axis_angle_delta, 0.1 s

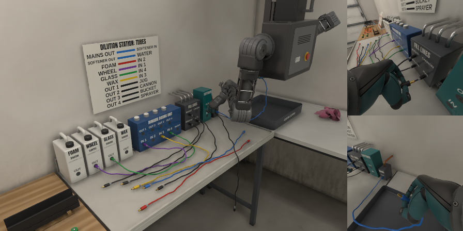R 324 -394 276, -22 41 -89, 97 10 -20, 1, tips 20 36 106, 18 59 108, 6 46 63, -10 44 56. L 411 78 126, 37 -17 -91, -14 -98 13, 1, tips 18 -35 106, 18 -58 108, 7 -45 63, -10 -43 55. Base. Camera -599 1339 789, 68 -62 -39, -68 -73 -3

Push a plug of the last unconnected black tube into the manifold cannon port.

right position: 0.0 0.0 0.0; gripper: 0.0; thumb: 0.0 0.9 -0.4; index: 0.1 -0.9 -0.5; middle: 0.0 0.0 0.0; ring: 0.0 0.0 -0.1
left position: 1.7 1.9 -0.8; rotation: -0.70 0.14 0.70 9.0; gripper: 0.0; thumb: 0.1 -0.9 -0.4; index: 0.1 0.8 -0.5; middle: 0.0 0.0 0.0; ring: 0.0 0.1 0.1
base: 0.0 0.0 0.0
